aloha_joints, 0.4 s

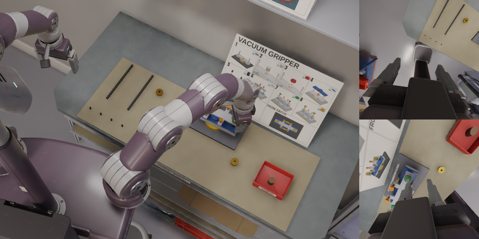R joints 34 51 28 64 0 38 32, 460 -461 146, 0 -1 -100, -92 -40 0, 41. L joints -8 1 28 102 0 49 7, 396 142 370, 0 0 -100, 0 -100 0, 94. Torso joints 920. Base. Camera -349 -407 1627, 46 9 -88, 25 -97 3
[-0.134, 0.010, 0.492, 1.781, 0.005, 0.853, 0.130, 1.00, 0.598, 0.883, 0.484, 1.109, -0.005, 0.657, 0.564, 0.44, 0.920, 0.000, 0.000, 0.000]

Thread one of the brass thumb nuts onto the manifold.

[-0.133, 0.013, 0.492, 1.777, 0.005, 0.854, 0.130, 1.00, 0.731, 0.785, 0.588, 1.255, 0.002, 0.519, -0.287, 0.44, 0.920, 0.000, 0.000, 0.000]
